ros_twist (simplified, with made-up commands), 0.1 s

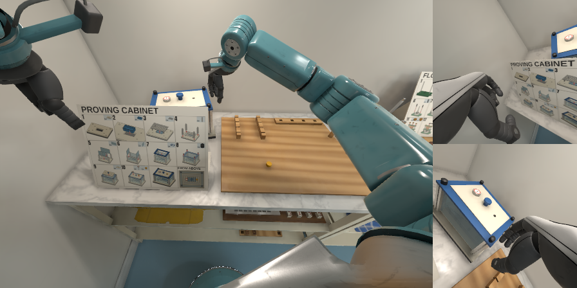R 633 -221 240, 0 0 -100, 100 -1 0, 36, tips 15 21 125, 24 73 126, 6 72 126. L 459 139 344, 0 0 -100, -82 -58 1, 30, tips 16 -16 107, 16 -78 107, 6 -44 74. Base. Head -22 46. Camera 159 -30 506, 65 -26 -72, -37 -93 0

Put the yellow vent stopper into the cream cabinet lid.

right_twist: {linear: {x: 0.000, y: 0.000, z: 0.000}, angular: {x: 0.00, y: 0.00, z: 0.00}}
right_gripper: {position: 0.036}
right_thumb: {thumb_x: 0.000, thumb_y: 0.000, thumb_z: 0.000}
right_index: {index_x: 0.000, index_y: 0.000, index_z: 0.000}
right_middle: {middle_x: 0.000, middle_y: 0.000, middle_z: 0.000}
left_twist: {linear: {x: 0.000, y: 0.000, z: 0.000}, angular: {x: 0.00, y: 0.00, z: 0.00}}
left_gripper: {position: 0.030}
left_thumb: {thumb_x: 0.000, thumb_y: 0.000, thumb_z: 0.000}
left_index: {index_x: 0.000, index_y: 0.000, index_z: 0.000}
left_middle: {middle_x: 0.000, middle_y: 0.000, middle_z: 0.000}
cmd_vel: {linear: {x: -0.212, y: -0.022}, angular: {z: -0.52}}
head: {pan: 0.00, tilt: 0.00}
